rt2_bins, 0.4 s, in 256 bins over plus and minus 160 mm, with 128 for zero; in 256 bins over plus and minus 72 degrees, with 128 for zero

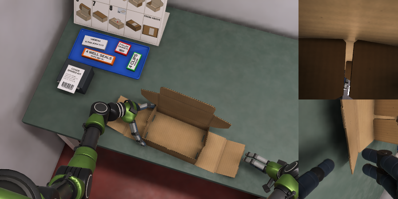R 485 -314 915, 26 71 -65, 9 65 75, 37, tips 0 -27 146, 12 26 147, -12 26 146. L 516 101 883, -7 -83 -56, 100 -9 0, 126, tips 0 86 138, 12 -85 140, -12 -88 138. Base. Camera 140 -11 2218, 34 11 -94, 30 -95 0

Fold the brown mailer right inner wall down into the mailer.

0 130 159 109 128 128 128 196 128 130 128 128 126 127 128 127 128 128 128 128 128 128 128 0 128 126 128 128 131 128 128 129 128 128 128 128
